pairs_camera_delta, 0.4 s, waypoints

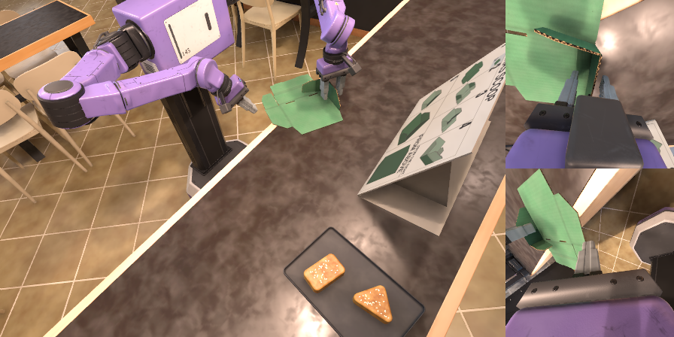R -1 -197 921, 66 32 68, -70 59 40, 0. L 259 -250 927, 15 60 79, 95 -32 6, 42. Base. Camera 647, -15 -60 -78

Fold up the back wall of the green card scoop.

R: position x=+1 y=+0 z=+1 rotation rx=-0.2 ry=+0.0 rz=-0.7 | L: position x=+2 y=+0 z=+0 rotation rx=-0.2 ry=+0.0 rz=+0.1 grip=+8 | base forward=+0 left=+0 turn_left=+0.0
